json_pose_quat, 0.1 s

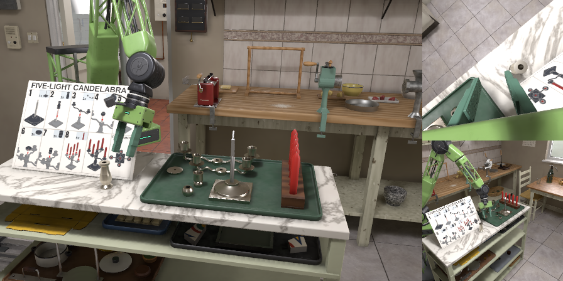R 692 -230 120, 11 -43 -90, -97 -24 0, 48. Base. Camera 1585 -669 511, -71 61 -34, 65 76 1
{"arm": {"position": [0.692, -0.230, 0.120], "rotation": [0.140, 0.766, -0.601, 0.180], "gripper": 0.048}, "base": [0.000, 0.000, 0.000]}

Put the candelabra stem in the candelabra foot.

{"arm": {"position": [0.662, -0.247, 0.120], "rotation": [0.143, 0.754, -0.616, 0.177]}}
